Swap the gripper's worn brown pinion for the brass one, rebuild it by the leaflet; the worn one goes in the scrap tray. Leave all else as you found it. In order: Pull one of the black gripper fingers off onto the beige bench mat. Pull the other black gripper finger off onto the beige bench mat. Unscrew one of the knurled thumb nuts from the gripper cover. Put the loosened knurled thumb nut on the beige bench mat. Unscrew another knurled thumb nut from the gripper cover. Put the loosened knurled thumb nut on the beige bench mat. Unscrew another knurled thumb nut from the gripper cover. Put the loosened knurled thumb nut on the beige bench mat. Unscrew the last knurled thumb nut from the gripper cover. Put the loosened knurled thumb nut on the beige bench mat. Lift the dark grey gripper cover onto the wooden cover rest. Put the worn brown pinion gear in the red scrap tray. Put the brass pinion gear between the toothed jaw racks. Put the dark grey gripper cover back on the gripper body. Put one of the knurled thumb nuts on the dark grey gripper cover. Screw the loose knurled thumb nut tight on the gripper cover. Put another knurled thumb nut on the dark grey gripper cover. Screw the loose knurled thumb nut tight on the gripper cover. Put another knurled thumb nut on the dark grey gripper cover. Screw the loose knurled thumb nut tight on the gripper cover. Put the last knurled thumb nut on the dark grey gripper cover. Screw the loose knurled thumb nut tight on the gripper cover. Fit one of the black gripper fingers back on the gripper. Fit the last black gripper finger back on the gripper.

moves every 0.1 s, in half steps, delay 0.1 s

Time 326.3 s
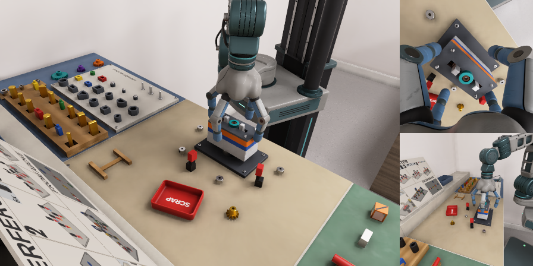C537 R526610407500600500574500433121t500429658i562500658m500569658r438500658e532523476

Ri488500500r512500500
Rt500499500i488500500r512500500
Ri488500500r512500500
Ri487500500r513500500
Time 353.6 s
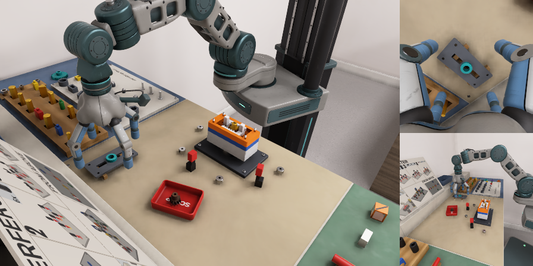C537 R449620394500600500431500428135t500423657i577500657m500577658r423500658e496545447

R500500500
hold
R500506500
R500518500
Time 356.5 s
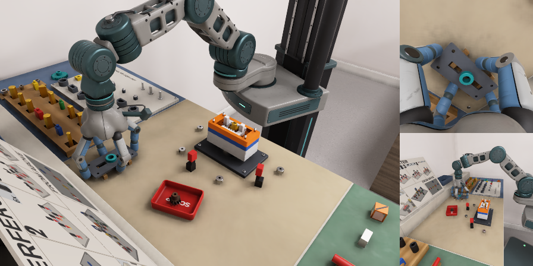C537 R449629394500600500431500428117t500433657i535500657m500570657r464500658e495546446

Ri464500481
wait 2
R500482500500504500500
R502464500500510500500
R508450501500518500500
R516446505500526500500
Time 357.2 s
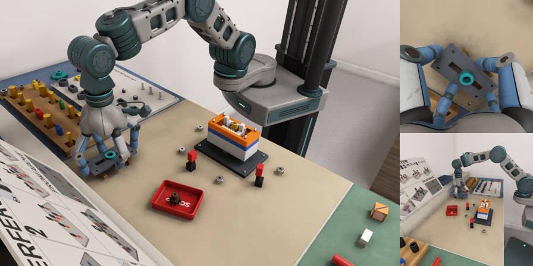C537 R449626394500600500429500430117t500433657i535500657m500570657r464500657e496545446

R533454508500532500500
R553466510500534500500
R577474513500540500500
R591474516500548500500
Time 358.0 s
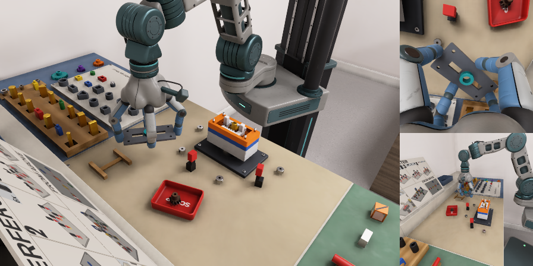C537 R476611398500600500402500482117t500433657i534500657m500570657r464500657e518530456

R604472519500556500500
R606472519500556498500
R606470519502554498500
R604472519502554498500
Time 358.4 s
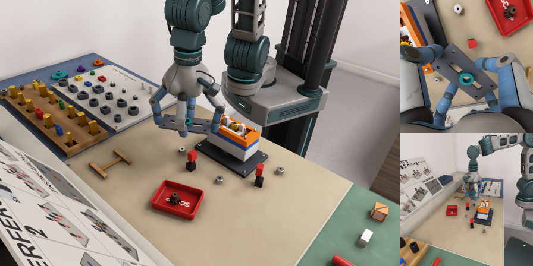C537 R499605402500600499403500523117t500433657i534500657m500570657r464500657e534524464

R595476518502550500500
R583478516502544500500
R565488512500534498500i465501482r537501481
R547498507500524498500e533502512
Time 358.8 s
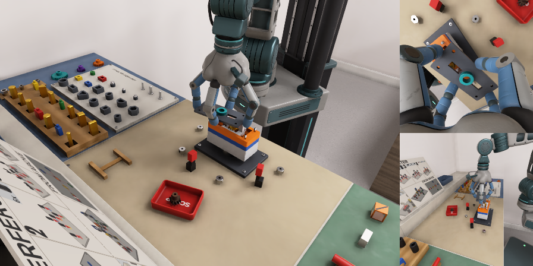C537 R519600406499600500418499557117t500433657i534500657m500570657r464500657e547523472

R524512504502516498500
R510520501502508500500
R502516502
hold
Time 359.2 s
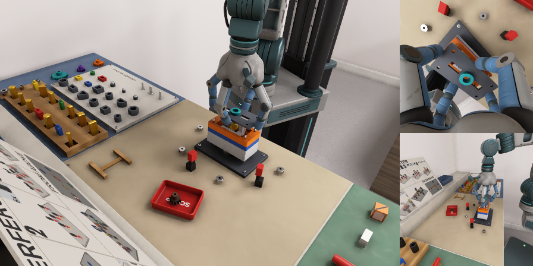C537 R525602407500600500426500567117t500433657i535500657m500570657r464500657e552523473

R500500500
hold
hold
hold
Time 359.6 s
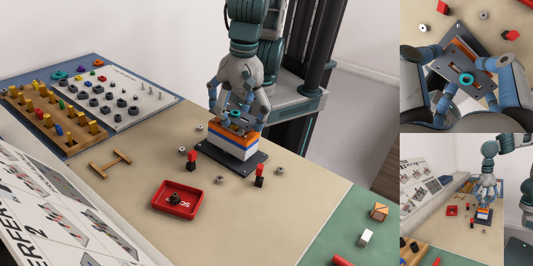C537 R525603407500600500426500567117t500433657i535500657m500570657r464500657e552523473

R500502500
R500506498500502500500
R500508498
R500510500
R500510500
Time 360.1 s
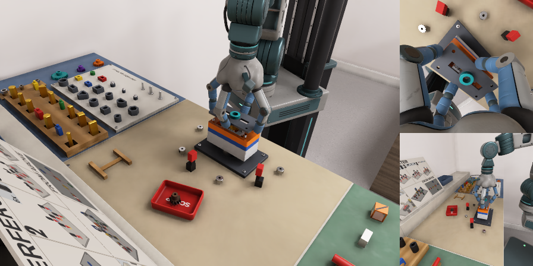C537 R526604407500600500426500568117t500433657i535500657m500570657r464500657e551523472

R500510500
R500510500i465501483r537501481
R500510500
R500508500
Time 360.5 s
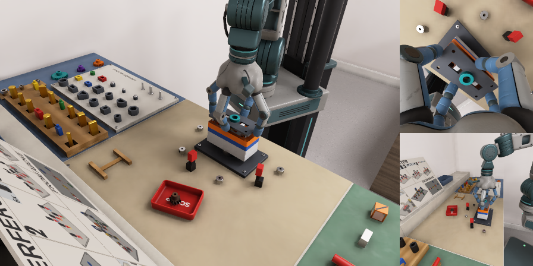C537 R526606407500600500426500568117t500433657i535500657m500570657r464500657e551523472

R500510500
R500510502
R500510500
R500510500
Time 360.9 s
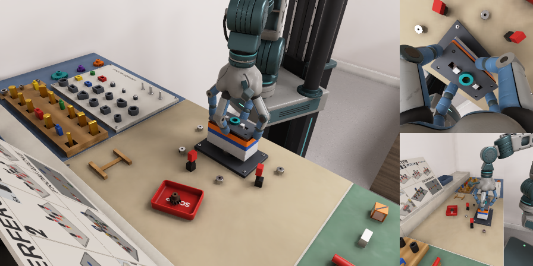C537 R526609407500600500426500568117t500433657i535500657m500570657r464500657e551523471

R500508500
R500506500i466501483m500458494r537501481
Ri466501483r537501482
hold
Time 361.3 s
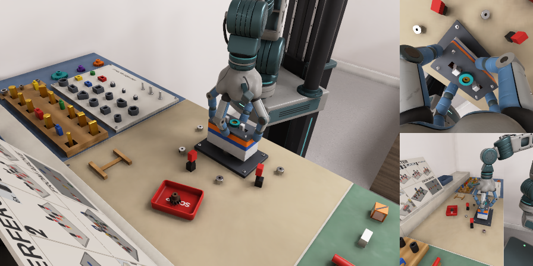C537 R526610407500600500426500568117t500433657i535500657m500570657r464500658e551523471

Ri466501483r537501482
Rt500520499i473501489m500468498r529501488
Rt500507500i491500497m500489500r510500497
Rt500499500i501500500m500501500r499500500
Rt500497500i503500500m500503500r497500500
Rt500495500i505500500m500505500r495500500
Rt500484500i530500499m500516500r471500499
Ri539500499m500517500r461500499
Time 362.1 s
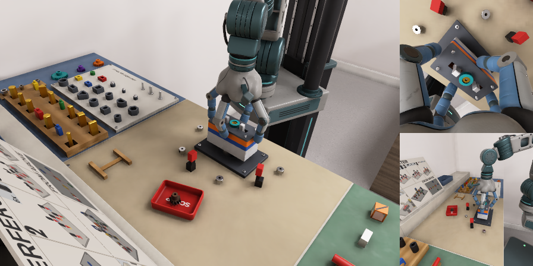C537 R526610407500600500426500568127t500428657i540500658m500575657r459500658e551523471

Rt500494500i531500499m500508500r469500499
Rt500504500m500498500r485500499
Rt500508501i505500500m500492500
Rm500491500
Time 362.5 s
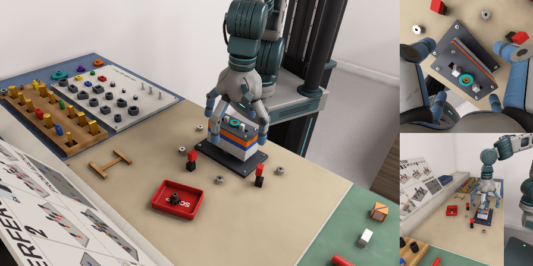C537 R526610407500600500426500568148t500419657i574500657m500586658r425500657e551523471

Rt500503500m500492500
R500496500
R500482500m500498500
R500466502500498500500t500505500i494500500m500495500r506500500
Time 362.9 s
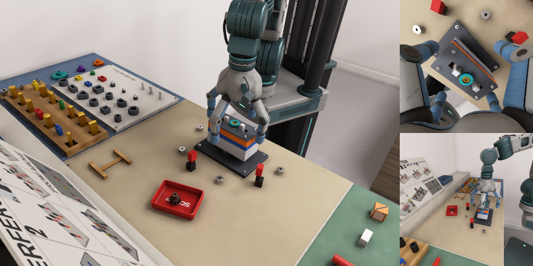C537 R526610407500600500426500568132t500425657i576500657m500576658r425500657e551523471

R498458502500486500500t500512500i488500500m500488500r512500500
R494456500500474500500t500512500i488500500m500488500r512500500
R486462499500466500500t500512500i488500500m500489500r512500500
R476472500500460498500t500512500i488500500m500488500r512500500
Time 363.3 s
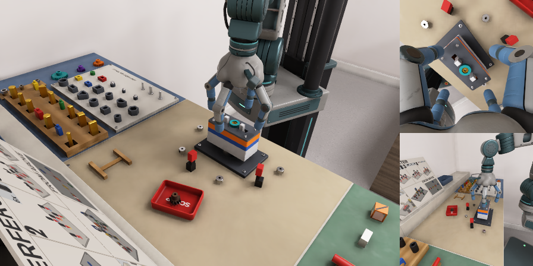C537 R525601407500600500418500558110t500437657i565500657m500565658r436500657e551523473

R466482500500454498500t500512500i488500500m500488500r512500500
R456490499500448500500t500512500i488500500m500488500r512500500
R448500499500438500500t500512500i488500500m500488500r512500500
R440506500500430500500t500512500i488500500m500488500r512500500
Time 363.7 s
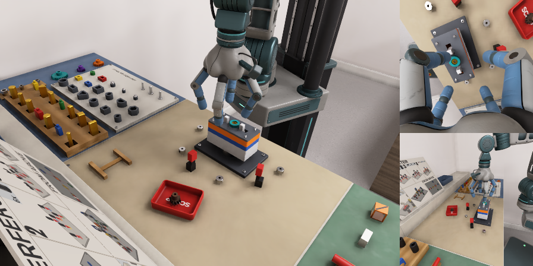C537 R517598407500600500403500525081t500452658i551500658m500552658r450500657e546523473

R436510500500428500500t500512500i488500500m500488500r512500500
R438514500500428500500t500512500i488500500m500487500r512500500
R446520500500432500500t500512500i488500500m500487500r512500500
R452524499500438500500t500512500i487500500m500487500r512500500
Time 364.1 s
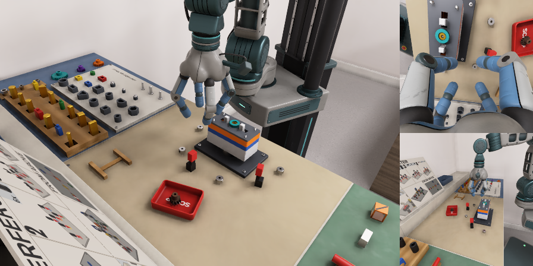C537 R504600407501600500404501473050t500467658i536500658m500537658r464500658e537524471

R460526499498444500500t500505500i488500500m500488500r512500500
R466532498498444502500t500504500i494500500m500494500r505500500
R472538502500444502500t500501500r502500500
R478542501500444500500t500507497i492500496m500491496r508500496
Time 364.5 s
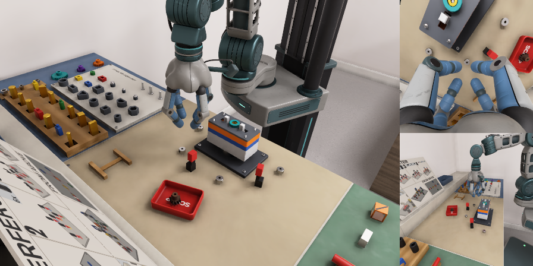C537 R496607406500600500424500435030t500476658i525500658m500525658r475500658e530524468

R484548501500442500500t500501499i498500499m500498499r501500499
R490550499498442500500t500505498i491500497m500491497r508500497
R496546500498450500500t500508497i486500494m500486494r513500494
R498540500500462500500t500513494i480500490m500480490r520500490
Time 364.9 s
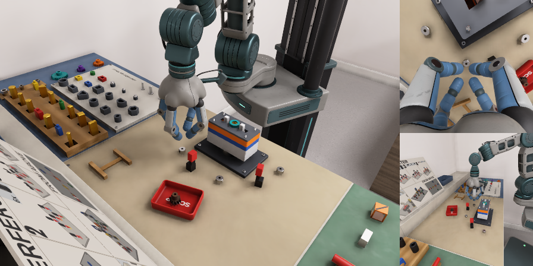C537 R493617406500600500457500410018t500481656i518500655m500518655r481500655e525525466

R500524500500480500500t500495502i507500503m500507503r494500503
hold
hold
hold
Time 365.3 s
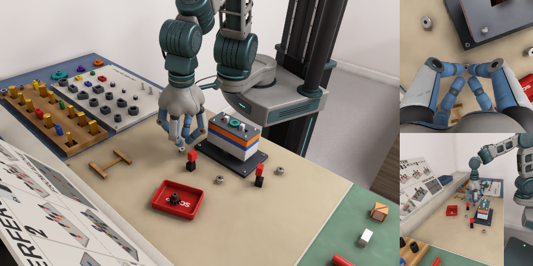C537 R493621406500600500469500405021t500479656i519500656m500519656r481500656e523526465

R500512500500500502500t500499501r498500501
R500524500
R500530500
R500532500
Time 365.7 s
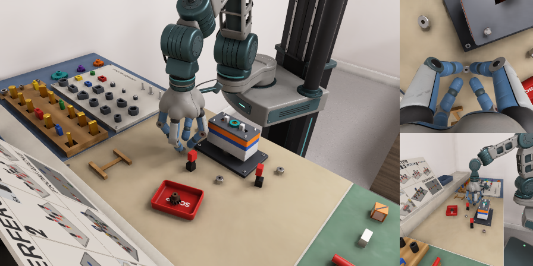C537 R493624406500600500469500405025t500477658i522500657m500522657r478500657e523526464

R500528502
R500522502
R500512500
hold
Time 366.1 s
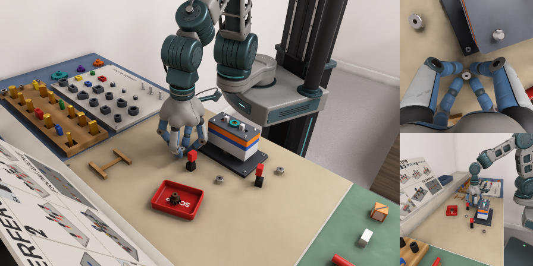C537 R493630407500600500469500405025t500478658i522500657m500522657r478500657e522527462

hold
Rt500505500i496500500m500496500r504500500
hold
Rt500506499i496500500m500496500r504500500
Rt500506499i496500500m500496500r504500500
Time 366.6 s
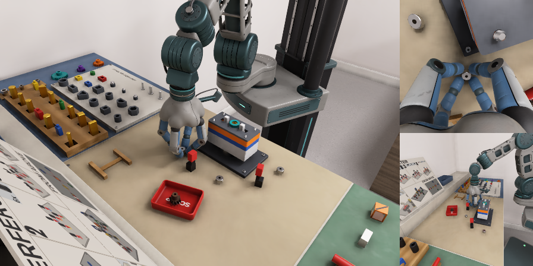C537 R493630407500600500469500405020t500481658i519500657m500520657r480500657e522527461

Rt500505500i496500500m500496500r504500500
Rt500499500i496500500m500501500r505500500
Rt500502498i497500498m500496498r503500498
Rt500505497i493500496m500491496r508500496
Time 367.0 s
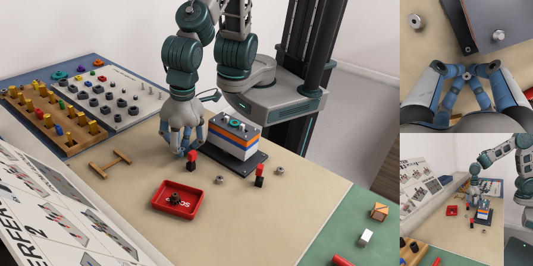C537 R493630407500600500469500405016t500483658i517500658m500518658r483500658e522527461

Rt500507497i492500495m500490495r508500495
Rt500506498m500491496
Rr508500496
hold
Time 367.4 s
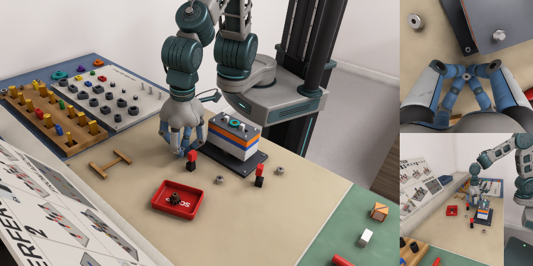C537 R493630406500600500469500405013t500485657i516500657m500517657r484500657e522527461

hold
R500480500500490500500
R500458500500478500500
R500434500500456500500
R502418502500432500500
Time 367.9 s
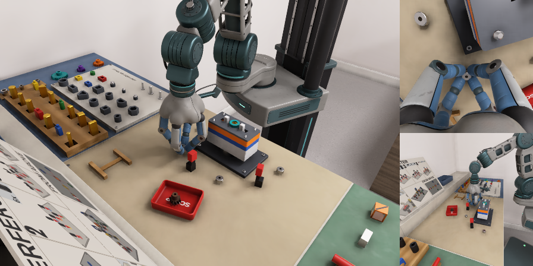C537 R493626406499600500476500403013t500485657i516500657m500517657r484500657e522526463

R510406503500416500500
R522400507502410500500
R537398510502404500500
R547398513502400498500
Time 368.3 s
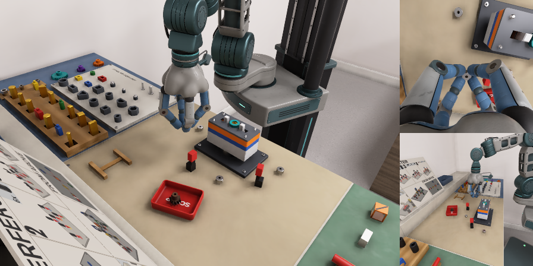C537 R495607407499600499532500405013t500485657i516500657m500517657r484500657e524525472

R551398515502398498500
R551402513502402500500
R547414511502414500500
R539430511502428500500
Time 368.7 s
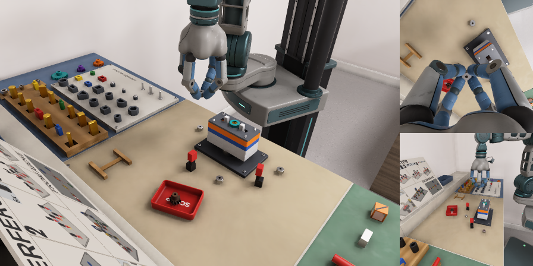C537 R505585410499600499587500450013t500485657i516500657m500517657r484500657e527524479

R529452508502448500500
R520478507500462500500
R516510503500464498500
R506536502500460498500
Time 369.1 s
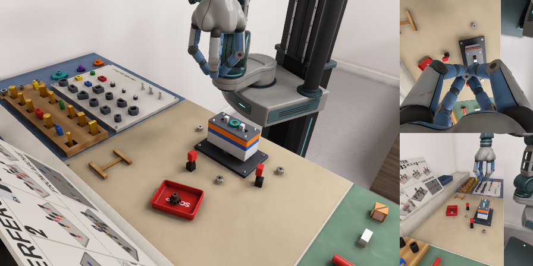C537 R511575412499600500599501486013t500485657i516500657m500517657r484500657e527523481

R502564500502444500500
R500584500500428500500
R500590500500422500500
R500586502500424500500
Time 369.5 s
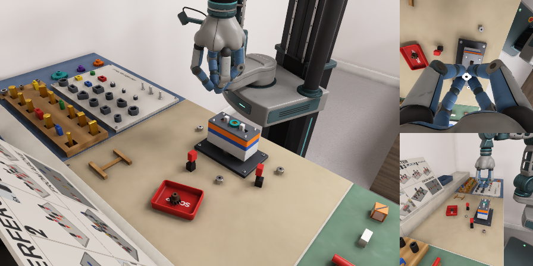C537 R513584412500600500597500522013t500485657i516500657m500517657r484500657e525523483

R500568500498444500500
R500548500498468500500
R500524500
hold
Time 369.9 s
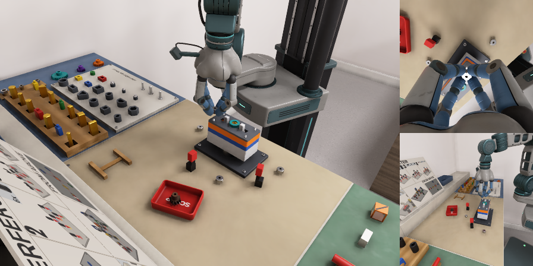C537 R513602412500600500576500565013t500485657i516500657m500517657r484500657e523524482

R500500502500500500500
hold
hold
R498504500
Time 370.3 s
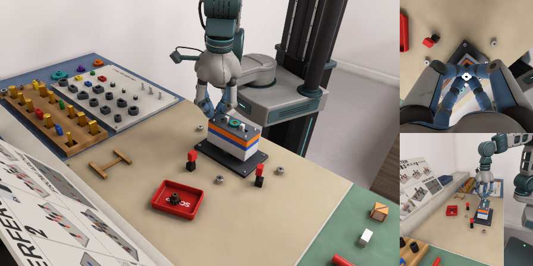C537 R513603412500600500575500566013t500485657i516500657m500517657r484500657e523524482

R498508500
R498510500
R500510500
R500510500
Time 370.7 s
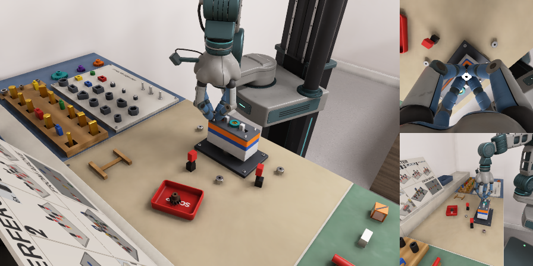C537 R513604412500600500575500566013t500485657i516500657m500517657r484500657e523524482

R500508500
R500506500
hold
hold
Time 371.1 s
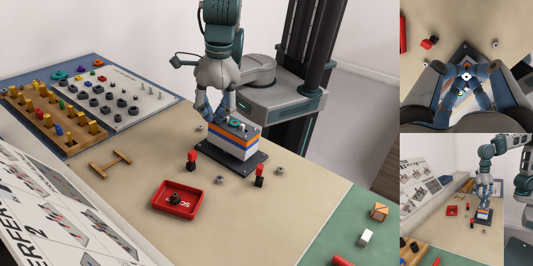C537 R513606412500600500575500566013t500485657i516500657m500517657r484500657e523524481

Rt500503498i497500498m500496498r504500498
Rt500501500i500500501m500501500r501500500
Rt500498500i502500500m500502500r498500500
Rt500497500i502500500m500503500r497500500
hold
Ri501500500m500501500
R500494500t500499500
